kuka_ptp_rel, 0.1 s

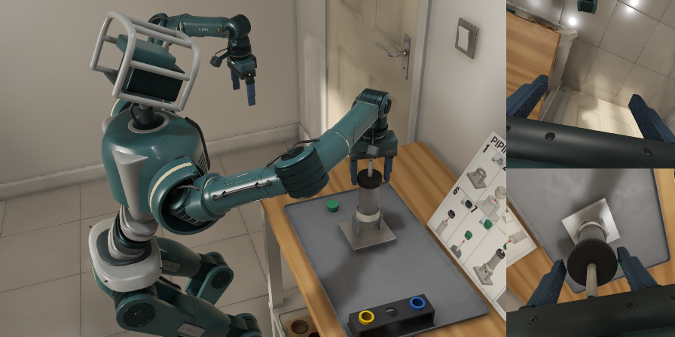R joints 132 45 -125 88 -62 89 144, 490 -288 974, 0 -1 -100, -94 35 0, 70. L joints 135 51 -105 113 -57 98 -119, 362 206 1024, 0 0 -100, 0 100 0, 110. Torso joints 258. Base. Camera -156 -1205 1805, 28 77 -58, 91 -40 -8

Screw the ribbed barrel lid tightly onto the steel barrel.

R: PTP_REL {A1 -1.08, A2 0.56, A3 1.81, A4 0.08, A5 -1.00, A6 0.83, A7 -11.64}
